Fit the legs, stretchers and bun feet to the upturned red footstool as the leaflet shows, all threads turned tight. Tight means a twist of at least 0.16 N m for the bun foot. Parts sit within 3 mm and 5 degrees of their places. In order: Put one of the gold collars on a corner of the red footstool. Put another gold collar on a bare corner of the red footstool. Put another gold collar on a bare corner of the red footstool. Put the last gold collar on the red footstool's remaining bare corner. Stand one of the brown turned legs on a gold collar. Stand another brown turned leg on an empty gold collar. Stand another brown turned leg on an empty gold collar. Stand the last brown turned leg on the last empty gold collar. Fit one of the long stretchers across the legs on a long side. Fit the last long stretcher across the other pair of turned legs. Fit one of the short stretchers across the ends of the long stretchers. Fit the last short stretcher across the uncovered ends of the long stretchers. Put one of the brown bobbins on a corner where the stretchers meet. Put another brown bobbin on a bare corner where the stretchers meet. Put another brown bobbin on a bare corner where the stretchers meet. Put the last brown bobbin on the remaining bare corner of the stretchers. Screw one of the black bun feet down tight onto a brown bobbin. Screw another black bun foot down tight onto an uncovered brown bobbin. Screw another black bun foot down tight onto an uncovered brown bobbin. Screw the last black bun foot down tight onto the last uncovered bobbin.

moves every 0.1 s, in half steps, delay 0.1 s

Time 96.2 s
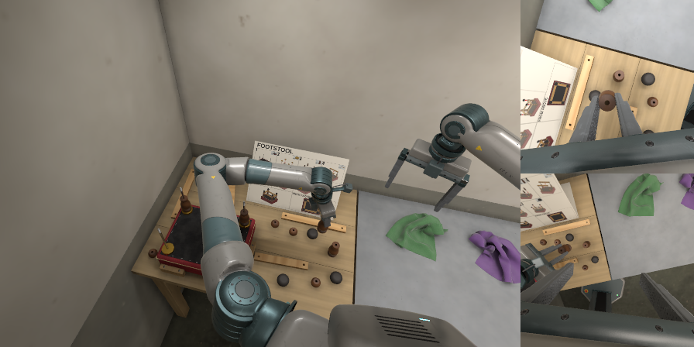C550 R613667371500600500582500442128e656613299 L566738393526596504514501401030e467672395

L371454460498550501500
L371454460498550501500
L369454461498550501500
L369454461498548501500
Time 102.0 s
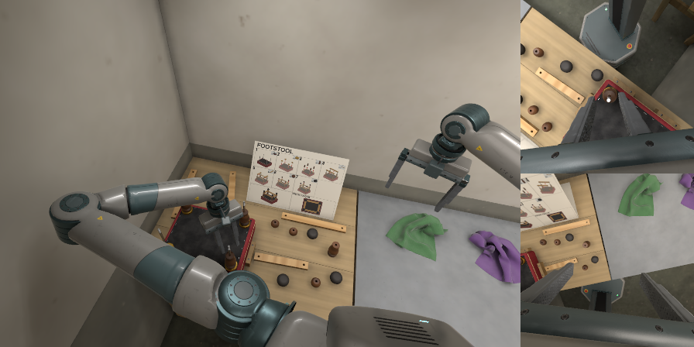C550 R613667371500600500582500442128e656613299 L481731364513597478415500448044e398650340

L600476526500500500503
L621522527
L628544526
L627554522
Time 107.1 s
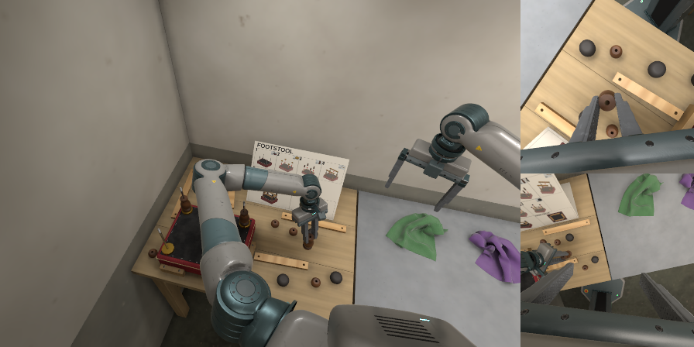C550 R613667371500600500582500442128e656613299 L554760386513597478412501452030e465678393

L371450495498506501500
L371450495498506501500
L371450495498506501500
L374450496498506501500
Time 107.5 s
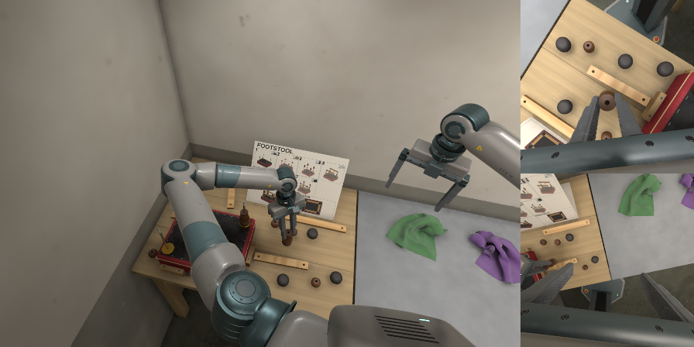C550 R613667371500600500582500442128e656613299 L532751386512597477411501455030e444670386

L374450496500506503500
L372450497500506503500
L371448495500506500500
L371450495500506500500
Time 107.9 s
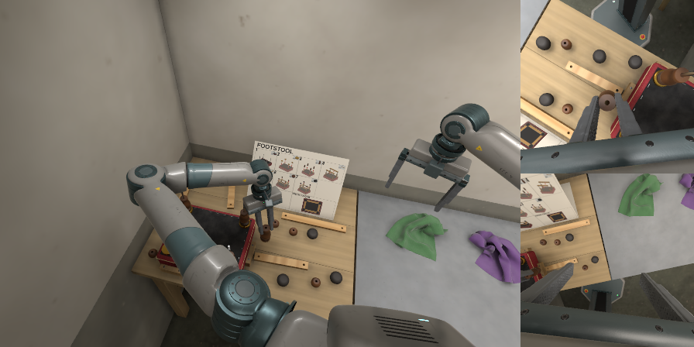C550 R613667371500600500582500442128e656613299 L510743386511597477409500458030e426663375

L371450495498506501500
L371450495500506503500
L372450497500506503500
L374450496498506501500
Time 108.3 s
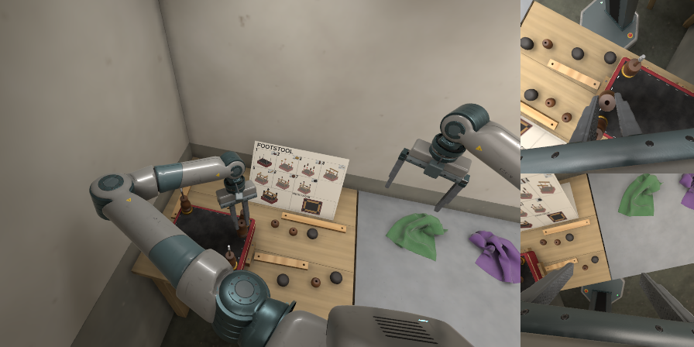C550 R613667371500600500582500442128e656613299 L487735386510597476408500461030e410656360

L374448496500506500500e446476416
L372448497500506500500
L371450495501506502500
L371452495500506503500
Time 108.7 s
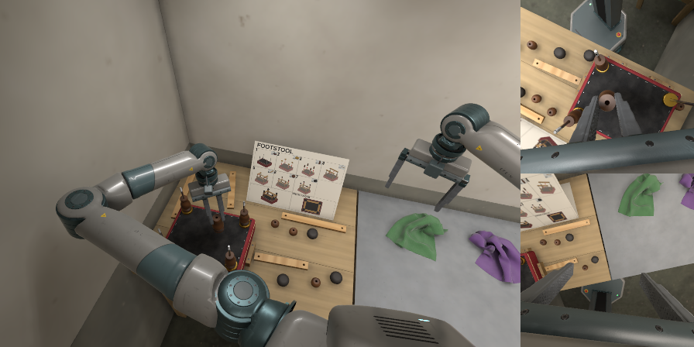C550 R613667371500600500582500442128e656613299 L465726386510597476406501465030e400651344

L371450495500506503500
L372450497498506501500
L372450497500506500500
L371452495501506502500e482494445
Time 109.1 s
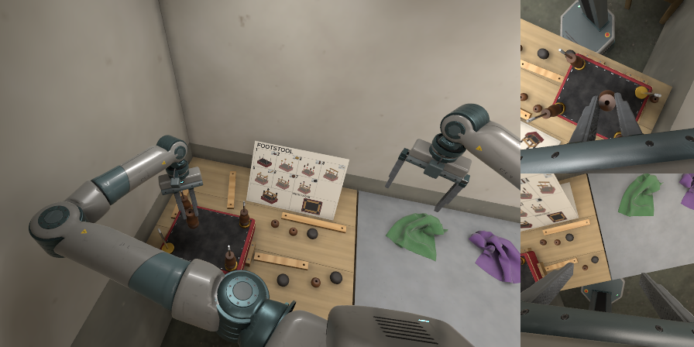C550 R613667371500600500582500442128e657613299 L443718386509596475405501468030e394647330

L371454495501506502500
L375462494500506503500
L399484496
L432506498
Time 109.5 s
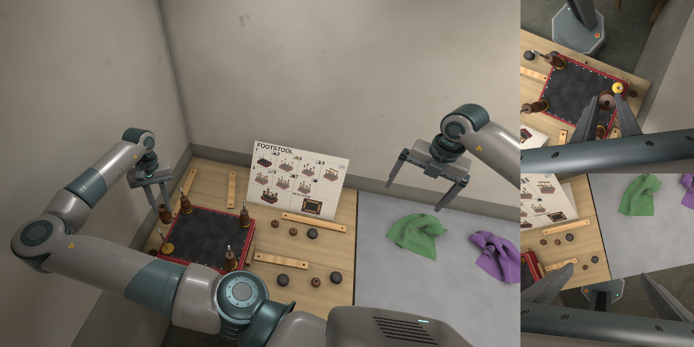C550 R613667371500600500582500442128e657613299 L421711386508597475404501471030e391646321

L466512499
L488508497501502502500
hold
hold
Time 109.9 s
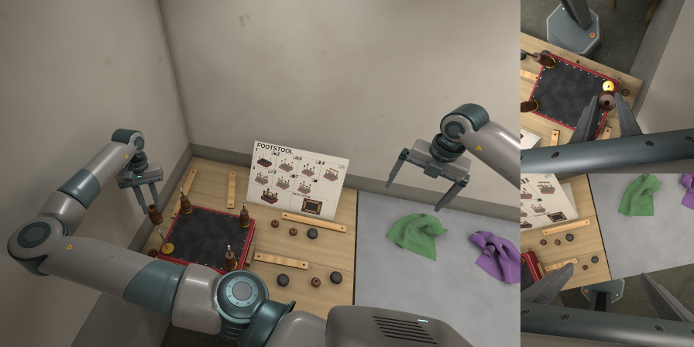C550 R613667372500600500582500442128e657613299 L415713386507597475404500472030e391645319

hold
L500498497
L503498488
L509498467
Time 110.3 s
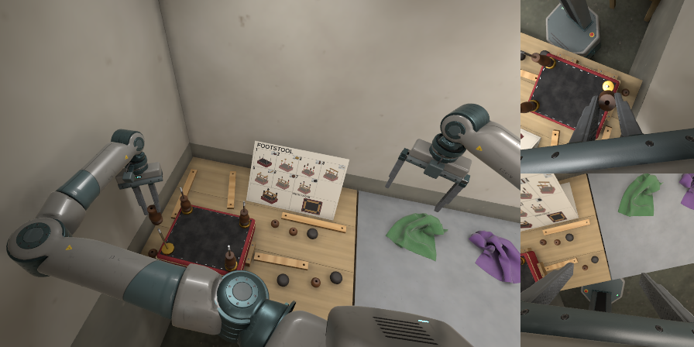C550 R613667371500600500582500442128e657613299 L415713385507597475404500472030e390645319

L512498454
L512498454
L508500468
L505502483
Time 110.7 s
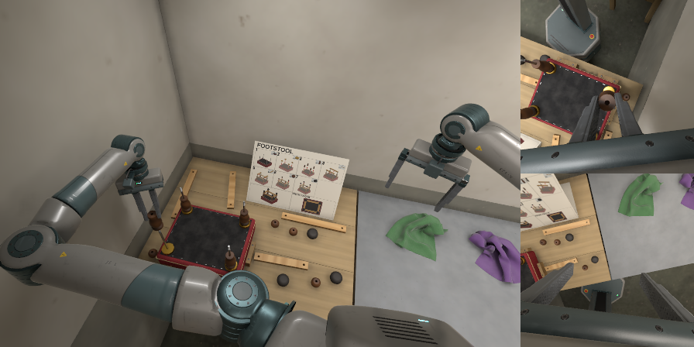C550 R613667371500600500582500442128e657613299 L416713379507597476404500472030e389644314

L502506493
L502508499
L500510497e501510507
L502512496
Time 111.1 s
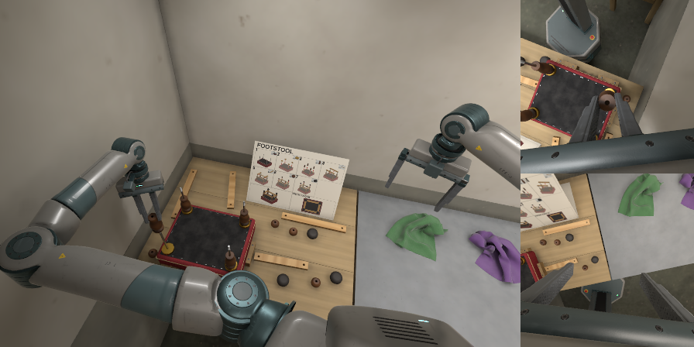C550 R613667372500600500582500442128e656613299 L417715378507597475404500472030e389644313

L502510496
hold
hold
L500498497
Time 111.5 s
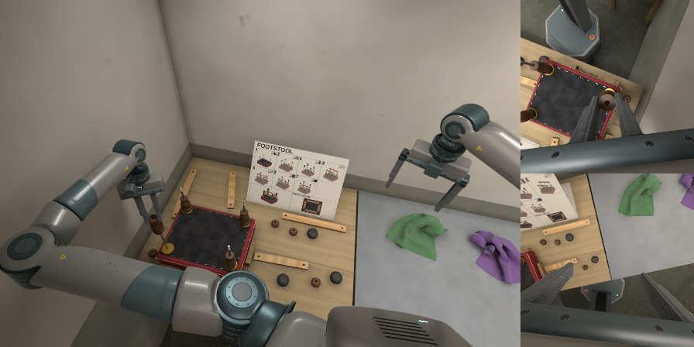C550 R613667371500600500582500442128e657613299 L417716378507597475404500472030e389645313

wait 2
L499518496
L500542497
L500572497
L502594499e502518519
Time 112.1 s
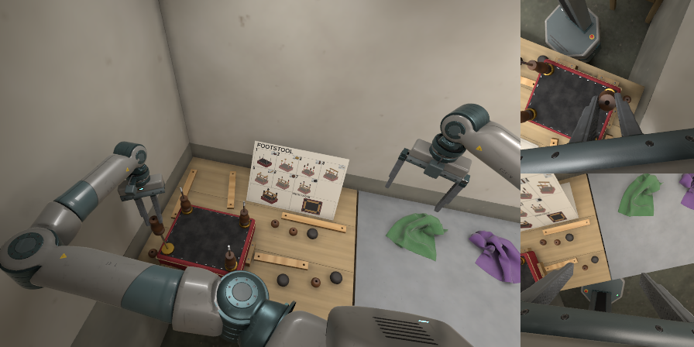C550 R613667371500600500582500442128e656613299 L417719378507597475404500472030e389645313

L500608497
L500610497
L500604497
L500594497e506520531
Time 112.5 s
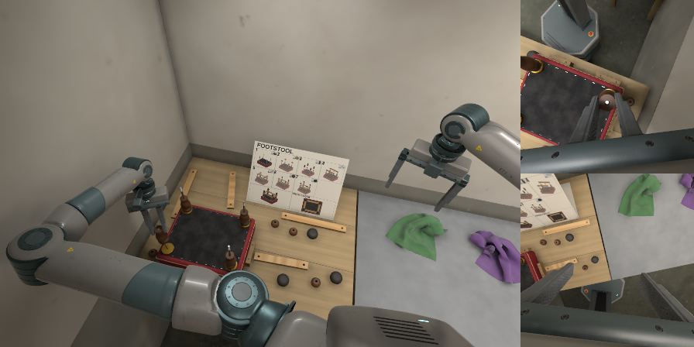C550 R613667371500600500582500442128e657613299 L417737378507596475404500472030e390648316

L500572497
L500548497500500500515
L500524497
hold
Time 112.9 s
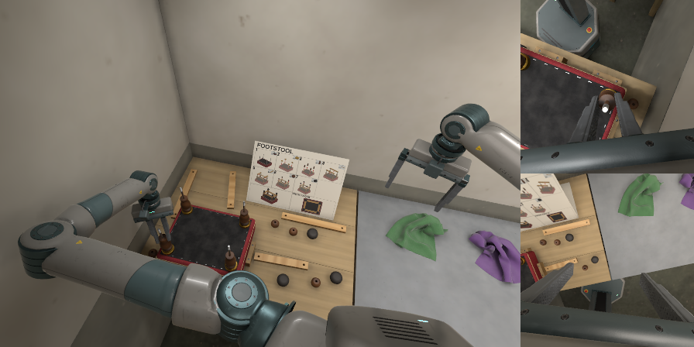C550 R613667371500600500582500442128e656613299 L417751378507597475404500472034e391650320

hold
hold
hold
L500474497
L500446497
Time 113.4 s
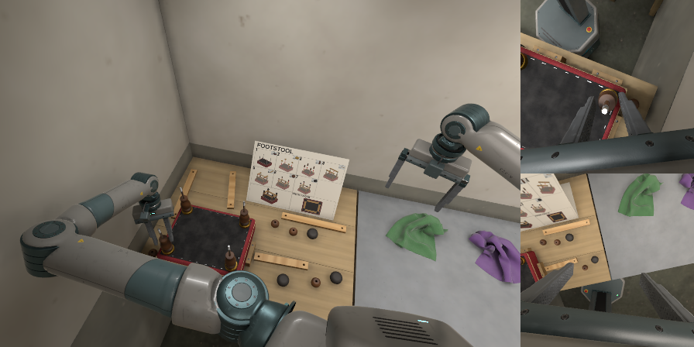C550 R613667371500600500582500442128e656613299 L417753378507597475404500472045e391650321

L503408498500496500500
L509380498500492500500e494486474
L520364502503486500500e496486475
L528362506503480500500e498488484
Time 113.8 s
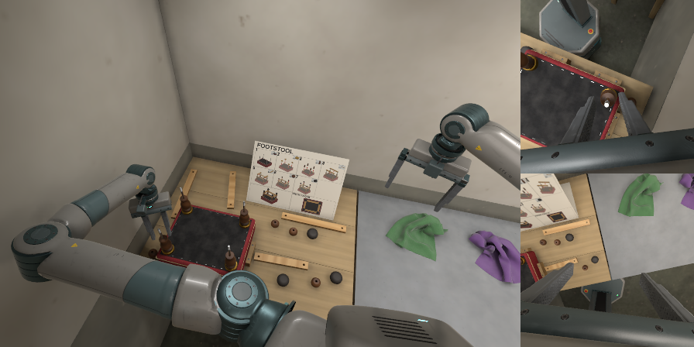C550 R613667371500600500582500442128e656613299 L417740378508597475404500471045e390648317

L540378509501470502500e500490497
L551398513500460500500
L561430515500454500500
L563458519502452499496
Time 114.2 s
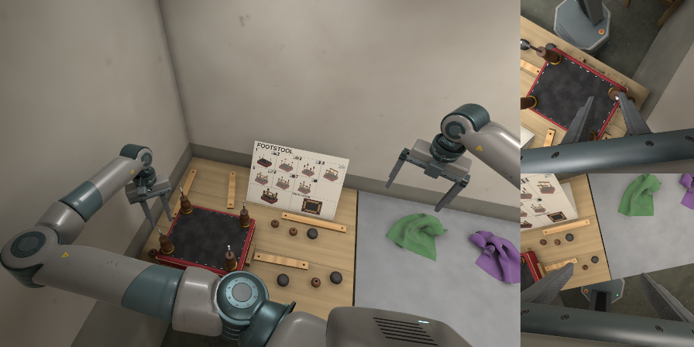C550 R613667371500600500582500442128e656613299 L423719380510597478410500456045e389646314

L563482519503450500500
L563496519503450500500
L562502517501452502500
L562506517501452502500e506510526
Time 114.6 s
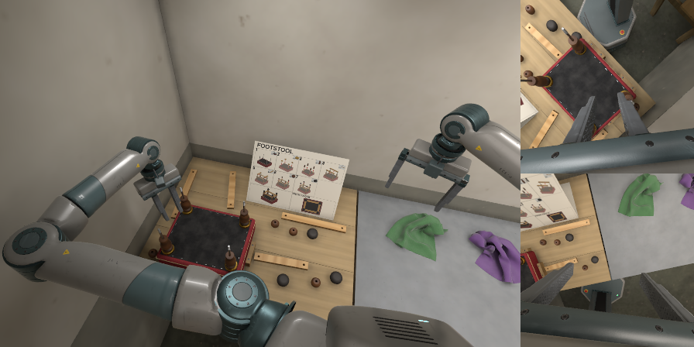C550 R613667371500600500582500442128e656613299 L434714384515597483427500432041e390645316

L562508517501452502500e506510526
L561508518503452500500
L561508518503452500500
L561508518502452503500
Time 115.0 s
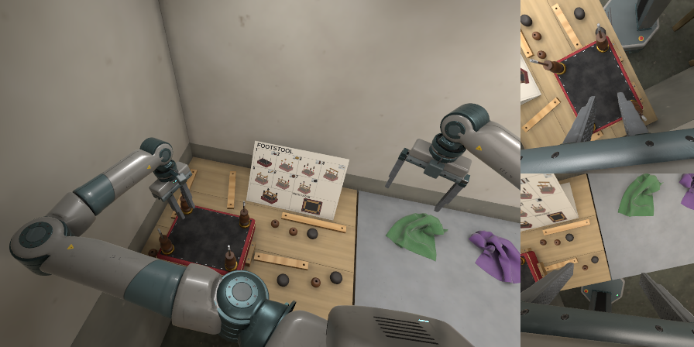C550 R613667371500600500582500442128e656613299 L444716388518598489449499414041e391646320

L561506518502450503500
L561506518501450502500
L561508518501452502500
L559508517501452502500
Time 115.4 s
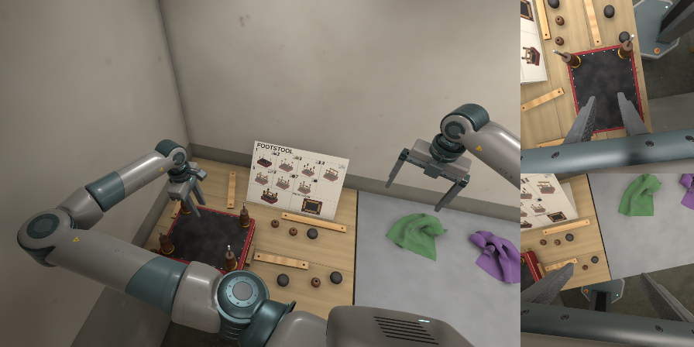C550 R613667371500600500582500442128e657613299 L455717391518598495477500403041e392646325

L559508517501452502500
L558508518501450502500
L559508517500452503500e521514552
L559506517500452503500e524516555
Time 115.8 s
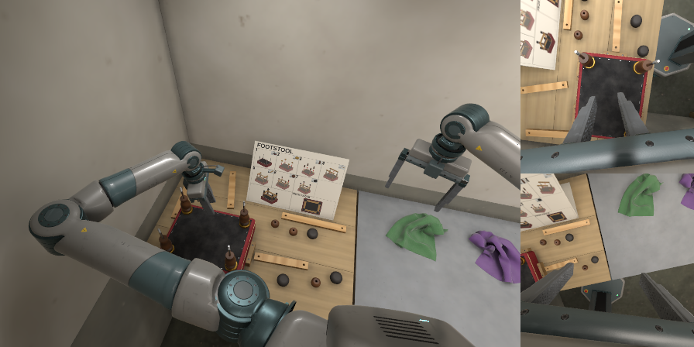C550 R613667371500600500582500442128e657613299 L465719395518598501505500400041e395646332

L559506517500452503500e526518558
L558506518500450503500e525520557
L558508518500450503500e530518560
L558508515500452503500
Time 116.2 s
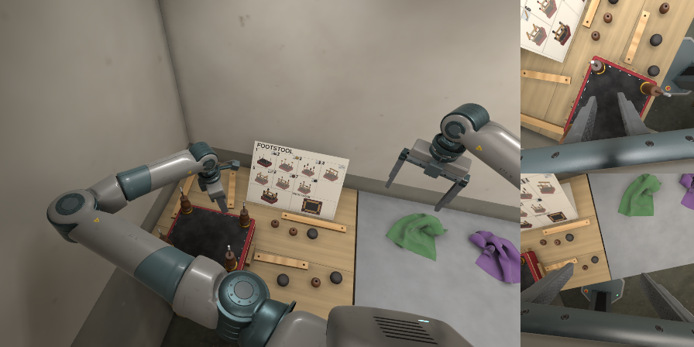C550 R613667371500600500582500442128e656613299 L475721398515599505534500406041e399649341

L558508515500452503500
L559508517500452503500
L558508518498452501500
L559508517498452501500
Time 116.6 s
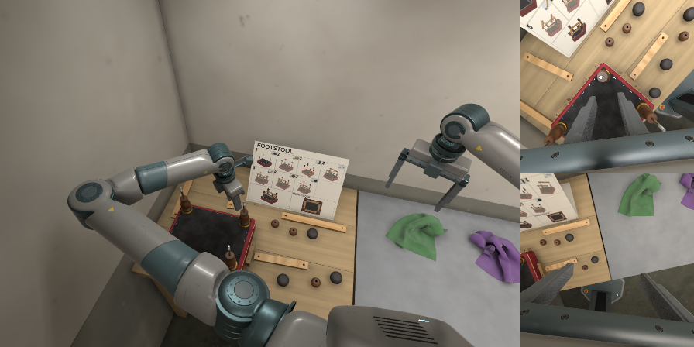C550 R613667371500600500582500442128e656613299 L485723401511599508559500420041e405652352

L556508516498450501500
L557506514500450503500
L558506515498452501500
L558506515498452501500
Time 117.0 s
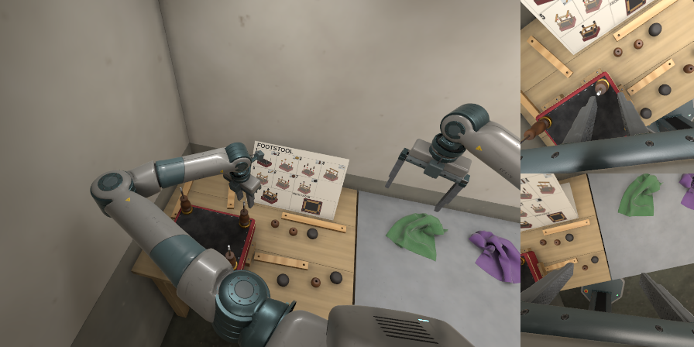C550 R613667371500600500582500442128e656613299 L495725405507599509580500440041e412655362

L558508515498452501500
L558508515498452501500
L558508515498452501500e565516556
L560508514498452501500
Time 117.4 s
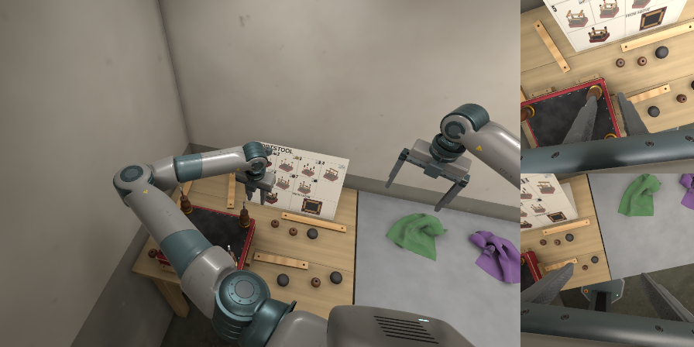C550 R613667371500600500582500442128e656613299 L504726408504599510594500465041e422659372

L558506515498450501500
L558506512497452500500
L557506514497452500500
L557508514497452500500
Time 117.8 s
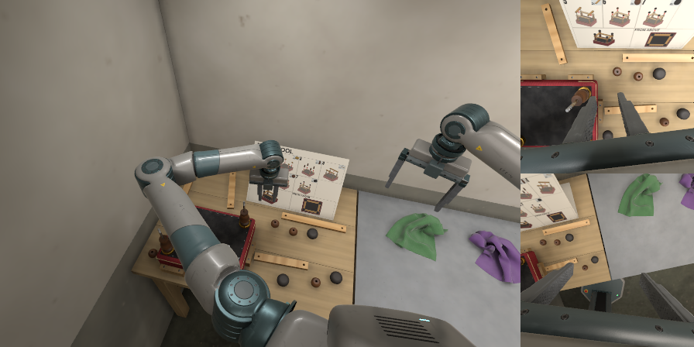C550 R613667371500600500582500442128e656613299 L515728411500600508600500494041e433662380

L560508514497452500500
L560508514497452500500
L560508514499452498500
L560508514499452498500
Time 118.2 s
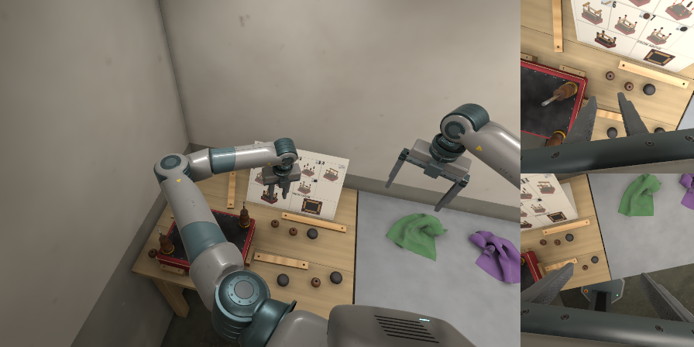C550 R613667371500600500582500442128e656613299 L525730414498600506597500523041e444665387

L558508512499452498500
L560506514499452498500
L560506514499452498500e566508525
L560506514499452498500
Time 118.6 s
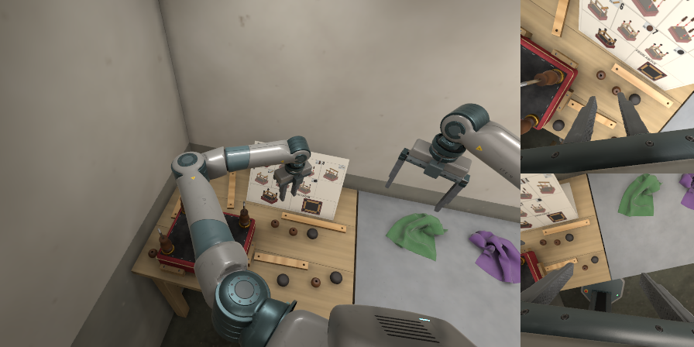C550 R613667371500600500582500442128e656613299 L535732417498600504587500550041e454668391

L560508514499452498500
L560510514499452498500
L560514514499450498500
L560522514500450497500
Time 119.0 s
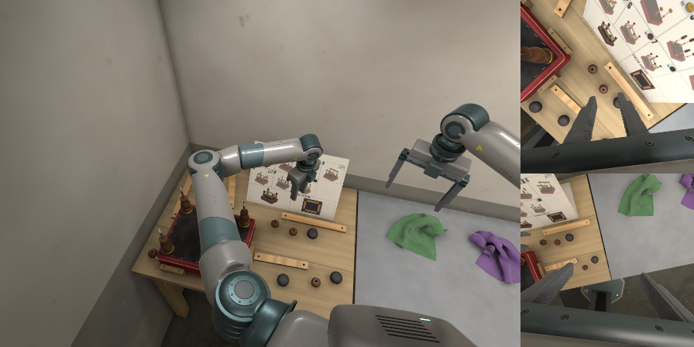C550 R613667371500600500582500442128e656613299 L545733420497600502569500572041e465669395

L560544514500452497500
L560568514500454497500
L554596513500458497500
L544616511500464497500
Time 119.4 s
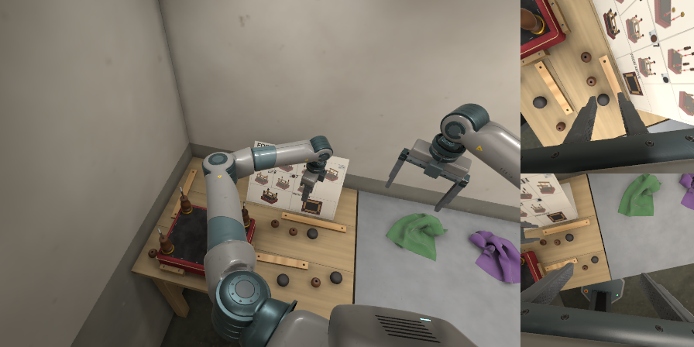C550 R613667371500600500582500442128e656612299 L555740423498600500545500589041e475674396

L533630507500472497500
L524634504502480499500
L516638500502488499500
L508634501503492498500e533560484
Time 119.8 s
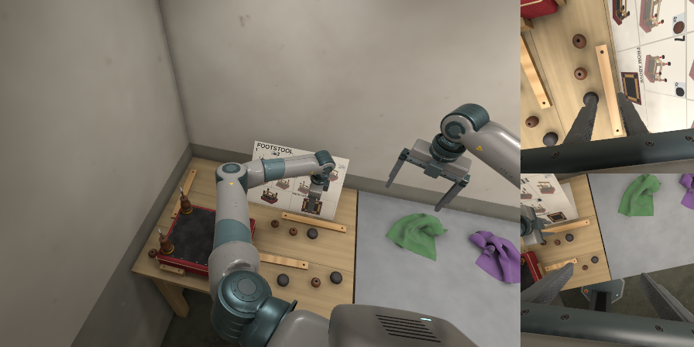C550 R613667371500600500582500442128e656612299 L562762424499600499527501596041e483685395

L504616499
L502590499
L500554497
hold
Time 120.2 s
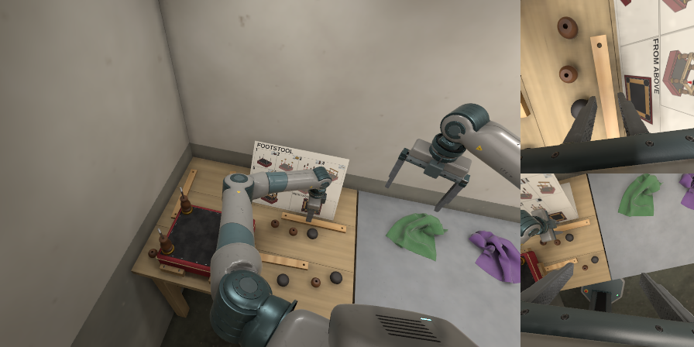C550 R613667371500600500582500442128e656612299 L563783425500600499524501597041e487694392

L500506497
hold
hold
hold
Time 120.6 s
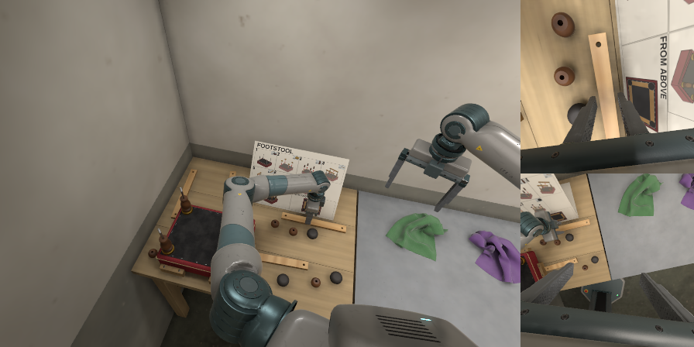C550 R613667371500600500582500442128e656612299 L563786425500600500524500597041e488695392

L502508496
L503520495
L503530495
L502530496
L499520498
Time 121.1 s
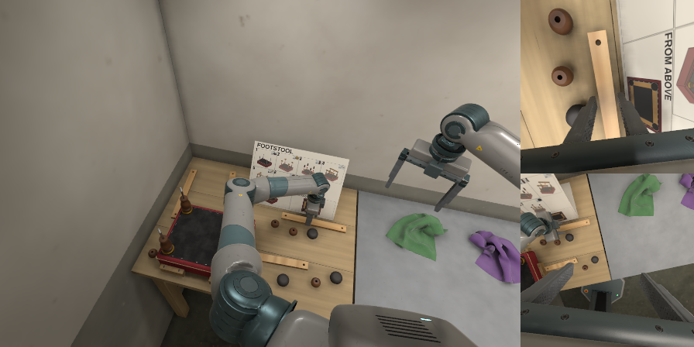C550 R613667371500600500582500442128e656612299 L564789425500600500524500597041e489697391

L499510498
hold
L500498497500500500460
hold
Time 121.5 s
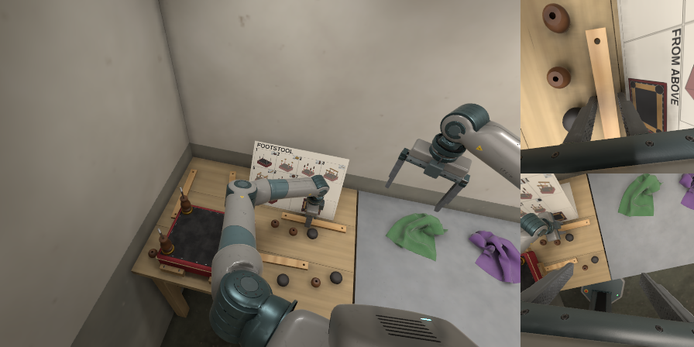C550 R613667371500600500582500442128e656612299 L564792425500600500524500597041e489698390

hold
hold
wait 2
L500474497
L500446497
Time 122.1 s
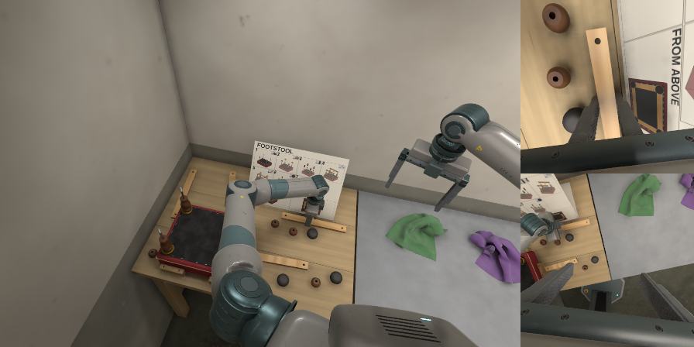C550 R613667371500600500582500442128e656612299 L564792425500600500524500597031e489698390

L498406497
L495380497
L492364493
L488360492
